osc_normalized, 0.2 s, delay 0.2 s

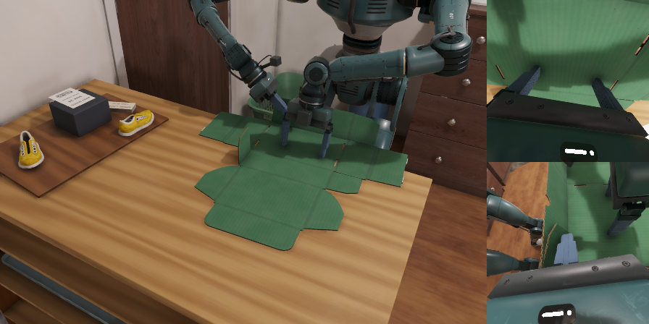R 390 -80 48, -6 74 -67, 96 22 15, 0. L 489 15 16, 18 0 -98, 2 100 0, 101. Base. Camera 1384 319 653, -71 -38 -59, -48 88 1

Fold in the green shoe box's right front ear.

[0.008, -0.001, 0.008, -0.010, 0.001, -0.008, 1.00, 0.000, 0.000, 0.000, 0.000, 0.000, 0.000, -0.84, 0.000, 0.000, 0.000]
